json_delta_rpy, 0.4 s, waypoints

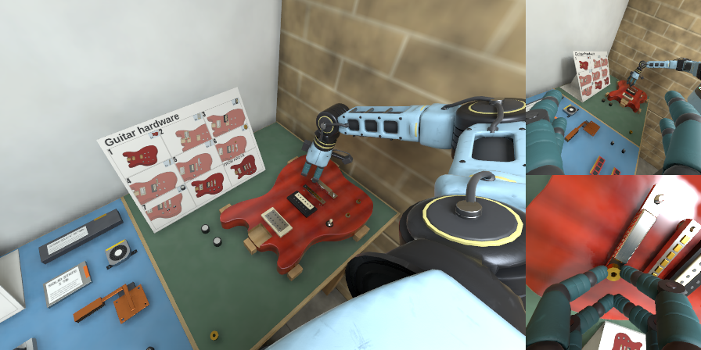R 429 -487 74, 10 6 -99, -50 87 0, 10, tips 19 -13 130, 19 14 131, -19 5 127, -19 -4 128. L 352 362 360, 36 -92 -14, -85 -38 37, 112, tips 19 66 131, 19 -66 131, -19 -66 131, -19 66 131. Base. Head -38 49. Camera 114 -49 664, 52 -40 -75, -61 -79 0

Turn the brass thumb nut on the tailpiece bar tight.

{"right": {"position": {"x": 3.5, "y": -5.2, "z": 2.0}, "rotation": {"roll": -0.1, "pitch": -0.2, "yaw": -17.5}, "grip": 0.00, "thumb": {"thumb_x": -0.7, "thumb_y": 30.1, "thumb_z": -18.0}, "index": {"index_x": 0.0, "index_y": -42.9, "index_z": -33.9}, "middle": {"middle_x": 0.0, "middle_y": -32.2, "middle_z": -26.5}, "ring": {"ring_x": 0.0, "ring_y": 32.2, "ring_z": -27.2}}, "left": {"position": {"x": 0.5, "y": 0.7, "z": -0.3}}, "base": {"forward": 0.2, "left": -0.2, "turn_left": 0.0}}
